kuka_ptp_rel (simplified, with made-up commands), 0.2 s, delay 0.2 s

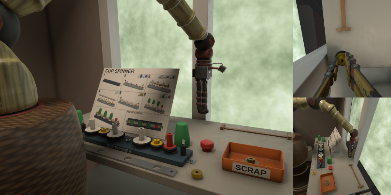R joints 34 47 23 57 0 51 -111, 656 -415 94, 1 0 -100, -98 22 -1, 17. Torso joints 260. Camera -302 -488 338, 92 33 -21, 33 -94 -4

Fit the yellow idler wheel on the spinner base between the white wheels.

PTP_REL {A1 2.53, A2 -5.40, A3 2.82, A4 6.01, A5 0.01, A6 -3.38, A7 -2.56}
GRIP(11.5)
